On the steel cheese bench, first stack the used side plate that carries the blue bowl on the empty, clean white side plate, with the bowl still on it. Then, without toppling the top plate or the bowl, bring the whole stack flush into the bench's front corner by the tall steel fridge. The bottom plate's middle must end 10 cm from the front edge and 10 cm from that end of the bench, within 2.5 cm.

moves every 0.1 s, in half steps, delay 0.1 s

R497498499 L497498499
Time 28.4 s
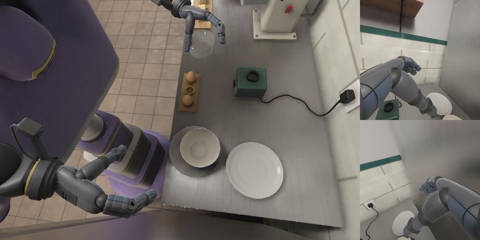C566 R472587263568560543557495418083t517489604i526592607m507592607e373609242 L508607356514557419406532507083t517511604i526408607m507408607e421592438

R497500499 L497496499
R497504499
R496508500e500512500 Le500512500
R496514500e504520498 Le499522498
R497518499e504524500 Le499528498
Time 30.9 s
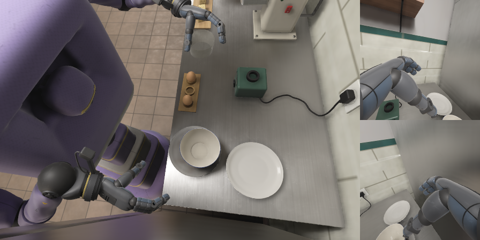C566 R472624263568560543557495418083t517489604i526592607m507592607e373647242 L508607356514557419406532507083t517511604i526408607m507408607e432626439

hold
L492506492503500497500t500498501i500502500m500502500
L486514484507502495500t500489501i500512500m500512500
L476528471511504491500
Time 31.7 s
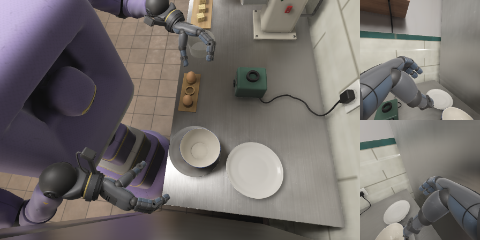C566 R472625263568560543557495418083t517489604i526592607m507592607e373647242 L502617347517565426410541514061t517497606i526421607m507421607e428632433

L439576422529508476500t500500499i500505500m500505500
L439578422529508476500t500498500i500505500m500503500
L438580420530508474500t501482498i500513498m500507499
L438580420530508474500t500496500i500504500m500502500
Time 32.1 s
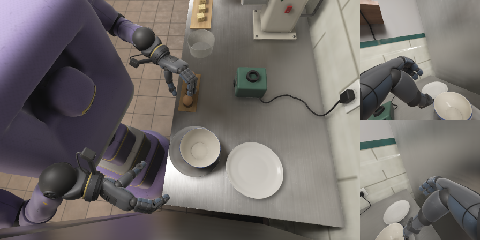C566 R472625263568560543557495418083t517489604i526592607m507592607e373647242 L489634330526575440419551529051t517493606i526427607m507427607e418642420

L439580422531508476500t500505499i500497500m500497500
L440582424529508476500
L443586431525508478500i500496500e454508450
L453596453519506483500t500503500e459502468
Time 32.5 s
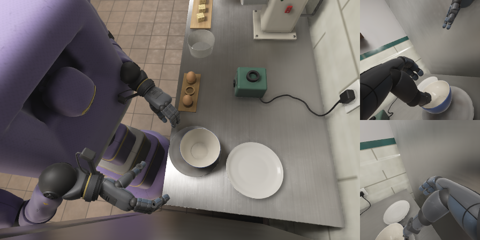C566 R472625263568560543557495418083t517489604i526592607m507592607e373647242 L477653314537581455431557546046t517490605i526428606m507428606e404647405

L464604477512504488500e454496474
L474594496507502495500
L485576506
L492552508
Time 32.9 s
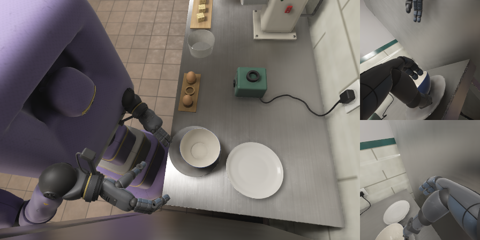C566 R472625263568560543557495418083t517489604i526592607m507592607e373647242 L469674307543582462438558554051t517493605i526427606m507427606e395647398

L496532506
L497512503
hold
hold
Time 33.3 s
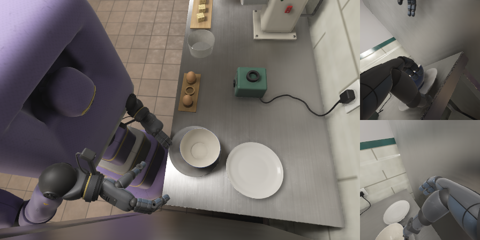C566 R472625263568560543557495418083t517489604i526592607m507592607e373647242 L468682308543582462438557554051t517493605i526427606m507427606e391646396

L498498501
hold
Le511502510
Le525504522
L499498503e534504527
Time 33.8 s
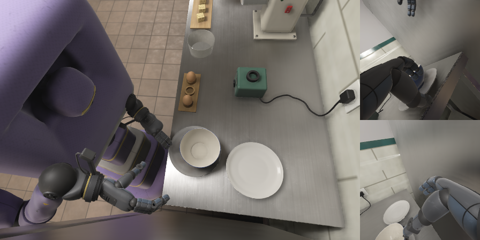C566 R472625263568560543557495418083t517489604i526592607m507592607e373647242 L468682308543582463438557554051t517493605i526427606m507427606e392646396

Le539504529
Le543504529
Le550502528
L498500501e549500527
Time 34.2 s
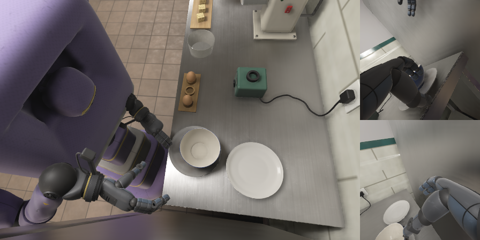C566 R472625263568560543557495418083t517489604i526592607m507592607e373647242 L468682308543582463438557554051t517493605i526427606m507427606e400647402

L502506504e532500514
L509514505e514502502
L518526505e506504493
L522536506e502504486
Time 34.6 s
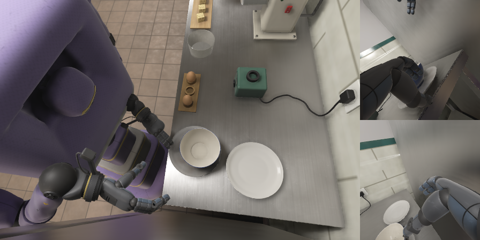C566 R472625263568560543557495418083t517489604i526592607m507592607e373647242 L470685309543582463438557554051t517493605i526427606m507427606e407647405

L515536504
L508532503
L503526501e496504486
L500518500e501502493
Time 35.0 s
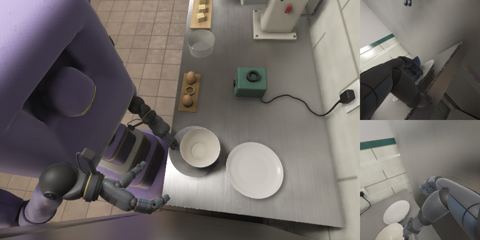C566 R472625263568560543557495418083t517489604i526592607m507592607e373647242 L473692309543582462438557554051t517493605i526427606m507427606e406648402

L496508502e497500497
L488502503499500498500e488498499
L477500503498498496500e489498505
L469500503497498497500e491496510
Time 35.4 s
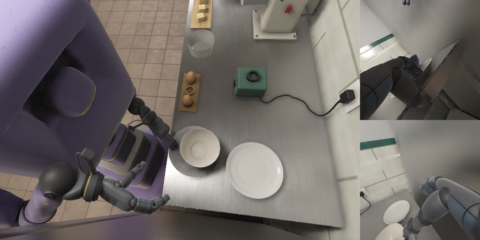C566 R472625263568560543557495418083t517489604i526592607m507592607e373647242 L472694310544581462439558553052t517493605i526426606m507426606e405648401

L459500505496496495500e486496513
L451500504496496495500e481494511
L448500506495496493500i500501500e481494511
L452500506495496493500
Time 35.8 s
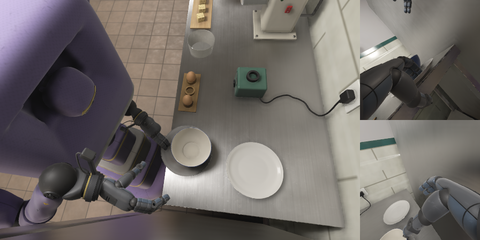C566 R472625263568560543557495418083t517489604i526592607m507592607e373647242 L463695310548579461439562550052t517493605i526426606m507426606e402647403

L458500503496498495500
L466500502497498497500
L477500503498498496500
L486498502498500496500
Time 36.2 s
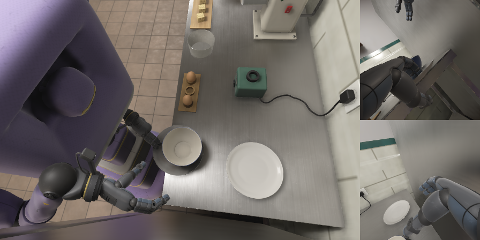C566 R472625263568560543557495418083t517489604i526592607m507592607e373647242 L455695311551576460440565547052t517493605i526426606m507426606e400646405

L494488501495500493500i500501500
L502478504491500489500
L509474516485500480500
L517476528480500474500
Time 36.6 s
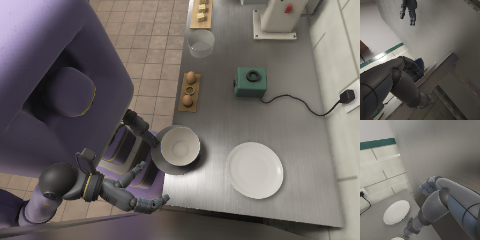C566 R472625263568560543557495418083t517489604i526592607m507592607e373647242 L455692311556570456445571543051t517493605i526427606m507427606e401646407

L520478535479500472500
L518480536480500474500
L512484527484500479500
L508490518489500485500
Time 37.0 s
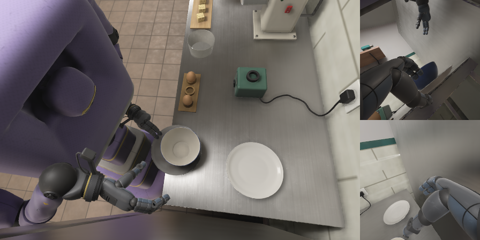C566 R472625263568560543557495418083t517489604i526592607m507592607e373647242 L459687318568551447460586532051t517493605i526427606m507427606e410646411

L504494509495500493500
hold
hold
hold
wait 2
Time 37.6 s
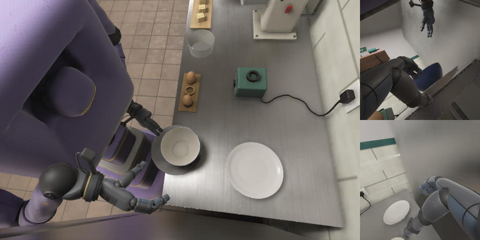C566 R472625263568560543557495418083t517489604i526592607m507592607e373647242 L461686320570546445464589529051t517493605i526427606m507427606e413646412

L496496502
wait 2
Lt500501500i500501500m500501500
Lt500509500i500514500m500514500
Li500512501m500512501
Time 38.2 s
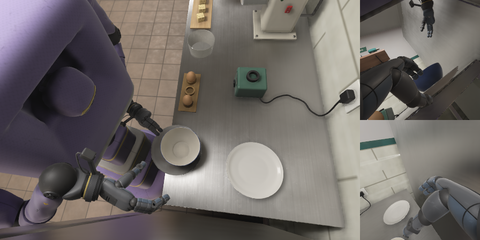C566 R472625263568560543557495418083t517489604i526592607m507592607e373647242 L460686320570546446464589529051t517494605i526428606m507428606e413646412

Lt500507500i500519495m500519495
Li500518493m500518493
Li500518492m500518492
Li500516490m500516490
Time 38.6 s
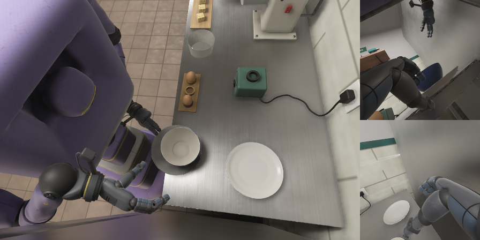C566 R472625263568560543557495418083t517489604i526592607m507592607e373647242 L460686320570546446464589529036t517502605i526451602m507451602e413646412

Li500515489m500515489
Li500514488m500514488
Li500512487m500512487
Li500508489m500509488
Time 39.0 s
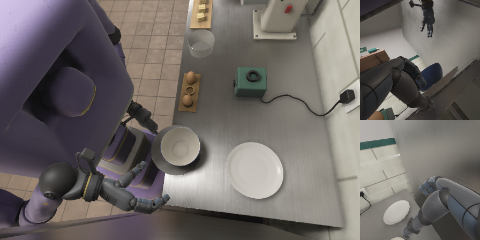C566 R472625263568560543557495418083t517489604i526592607m507592607e373647242 L460686320570546446464589529017t517502606i526469588m507469588e413646412

hold
hold
L504498494
L512498488
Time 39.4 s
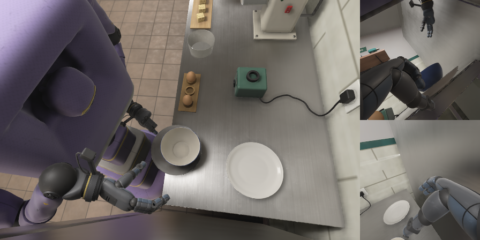C566 R472625263568560543557495418083t517489604i526592607m507592607e373647242 L460686320570546446464589529011t517502606i526476579m507476579e413646412

L522500480
L526502475
L523506477
L517508484
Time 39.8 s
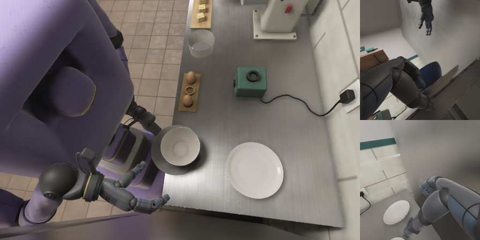C566 R472625263568560543557495418083t517489604i526592607m507592607e373647242 L466687315570546445464589528011t517502606i526476579m507476579e415647408

L513508490
L509506491
hold
hold
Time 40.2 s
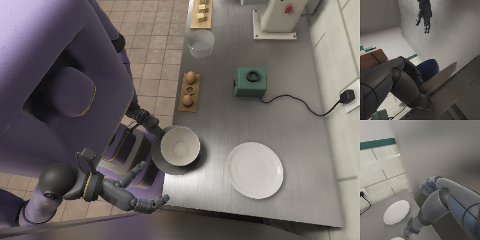C566 R472625263568560543557495418083t517489604i526592607m507592607e373647242 L468689313570546446464589528011t517502606i526476579m507476579e418648404

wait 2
L498498501499500498500t503488500
Lt503474500
Lt502471500
Lt500474498i500500501
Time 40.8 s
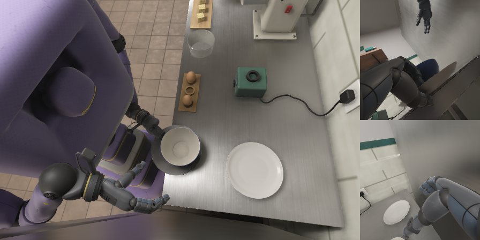C566 R472625263568560543557495418083t517489604i526592607m507592607e373647242 L468689313571545445465589528000t519492606i526476579m507476579e418648404

Lt499472495m500503498
Lt499471493i500503499m500506496
Lt498471493i500504498m500508494
Lt496471493i500505497
Li500506496m500508493
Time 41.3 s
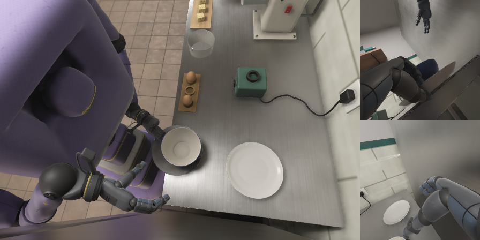C566 R472625263568560543557495418083t517489604i526592607m507592607e373647242 L468689313570546446464589529000t518486607i526475581m507475581e418648404

Lt496470493i500506494m500508492
hold
hold
L498496501497500497500
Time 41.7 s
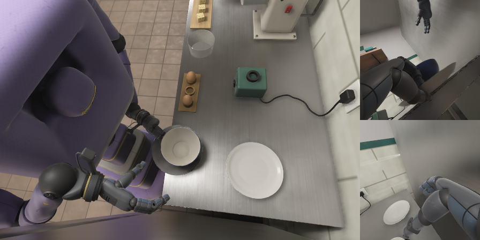C566 R472625263568560543557495418083t517489604i526592607m507592607e373647242 L468689313570545445464589528000t516488607i526476581m507476581e418648404

L496496502495500493500
L497496503490500487500t504470494i500500498m500501497
L495496504486500482500i500500497m500502495
L496494502485500480500t505470494i500500496m500503493
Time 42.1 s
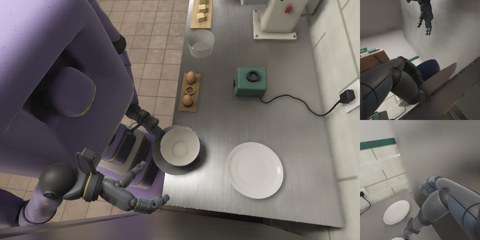C566 R472625263568560543557495418083t517489604i526592607m507592607e373647242 L468688313573540444469592525000t516488607i526475581m507475581e419649402

L496490502485500480500t505471494i500502494m500506490
L496476502489500485500t506470494i500505493m500508489
L496464502492500492500i500507492m500508490e493498510
L496464502496500495500
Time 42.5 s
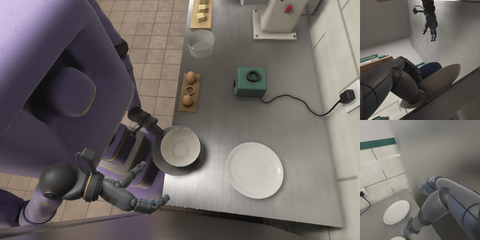C566 R472625263568560543557495418083t517489604i526592607m507592607e373647242 L468687313576526441480597516001t518490607i526473581m507473581e421649398

L496474502
L498482501
hold
hold
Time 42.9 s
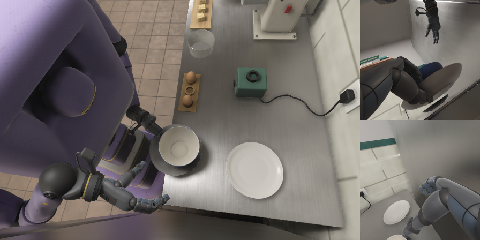C566 R472625263568560543557495418083t517489604i526592607m507592607e373647242 L468682313576525440481597515001t519491607i526474581m507474581e419649401

hold
L504492500
L514488498497498497500
L531482495496496495500
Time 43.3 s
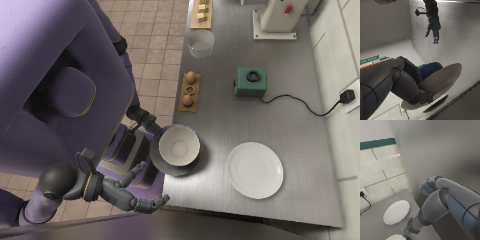C566 R472625263568560543557495418083t517489604i526592607m507592607e373647242 L468681313576525440481597516001t519491607i526475581m507475581e420649401

L545476493498494495500
L562470488498494496500
L575466487499492498500
L583468485499490498500
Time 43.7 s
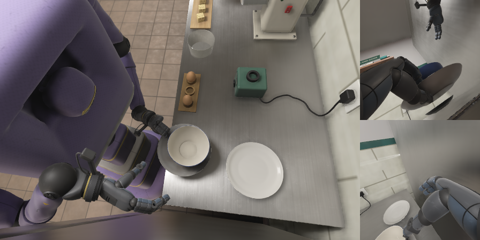C566 R472625263568560543557495418083t517489604i526592607m507592607e373647242 L478678311579524443481597514001t519491607i526475581m507475581e424649399

L587472484497490499500
L589476483497492499500e537498464
L589480483500492500500
L589484483500492500500
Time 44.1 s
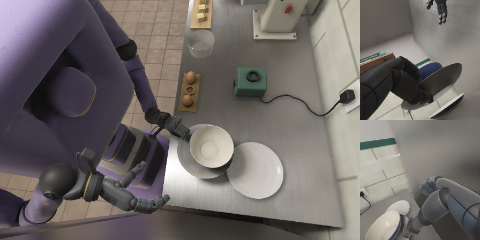C566 R472625263568560543557495418083t517489604i526592607m507592607e373647242 L497673308582525449479597513001t519491607i526475581m507475581e432648393

L586486482500492500500
L577498477502496504500
L564510472506498508500
L557518471507500510500
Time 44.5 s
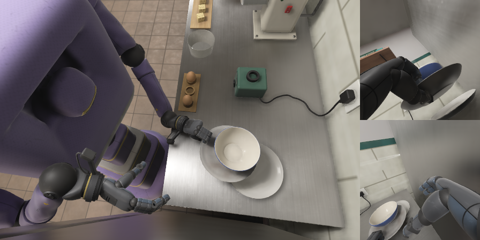C566 R472625263568560543557495418083t517489604i526592607m507592607e373647242 L516672303584528453475596513001t519491607i526475581m507475581e441646384

L551518473505500511500
L538520477507500512500i500501499m500502498
L524520485508500514500t502466494i500502498m500504496
L515520494509500516500t500466493i500503496m500506493
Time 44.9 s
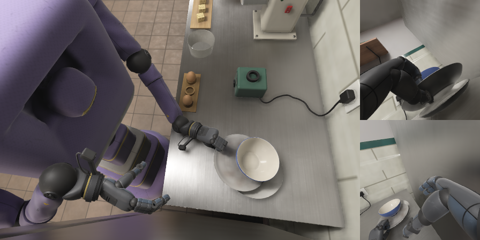C566 R472625263568560543557495418083t517489604i526592607m507592607e373647242 L528677297580539455465592519002t520492607i526475581m507475581e449642373

L505518498509500516500i500505494m500508490
L500516500507500512500t499468493i500506492m500508489
L498512501506500508500t498468493i500507491
hold
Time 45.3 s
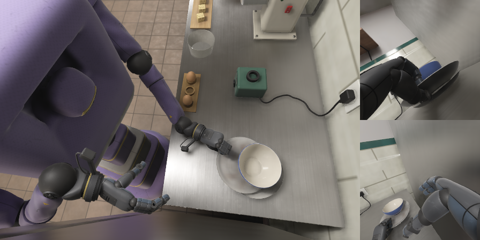C566 R472625263568560543557495418083t517489604i526592607m507592607e373647242 L530682296575552458455586525000t519488607i526475581m507475581e449642372

L497500503501500502500
hold
hold
hold
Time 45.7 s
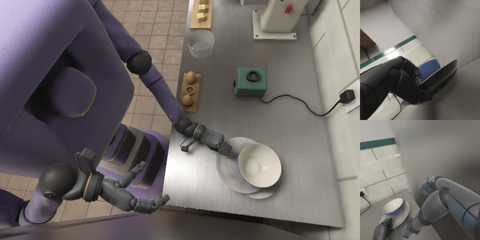C566 R472625263568560543557495418083t517489604i526592607m507592607e373647242 L530683296574554459453584526000t519487607i526475580m507475580e449642372

L498496501
hold
Lt502471494i500501499m500502498
L498498501501500502500t501486499m500501500
L498500501t500501500i500500499m500500499
L496500502t500503500i500499501m500499501
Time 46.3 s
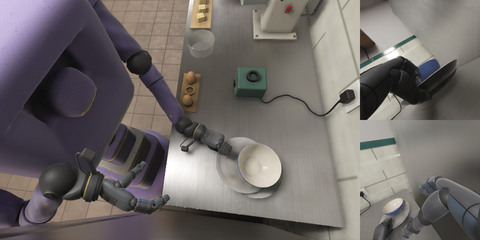C566 R472625263568560543557495418083t517489604i526592607m507592607e373647242 L530684296573555460452584527000t519486607i526474581m507474581e449642372

L496502502501500502500t500505499i500497501m500497501
L493502505502500504500t499507498i500486512m500486511
L488498507502500505500t498507498i500471519m500471520
L476494515505498511500t498500499i500473518m500470519
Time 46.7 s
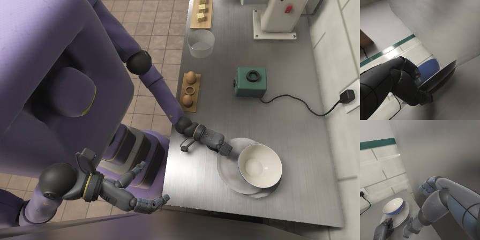C566 R472625263568560543557495418083t517489604i526592607m507592607e373647242 L529685296572556460451583527007t519492606i526469584m507469584e449642372

L463488521509498516500t499496500i500476512m500475513e435530531
L464482518509500516500i500483507m500485506
L477474512507500512500t500497500i500489504m500489504
L490472507507500512500i500493502m500493502e446510482
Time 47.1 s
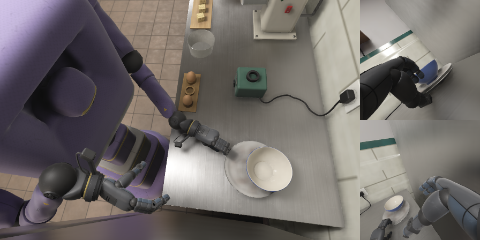C566 R472625263568560543557495418083t517489604i526592607m507592607e373647242 L523683299566565463443576531038t517492605i526437604m507437604e437647378

L497474503506500508500e458506475
L511486495e498498481
L523500488e536492493
L530506484e555486495
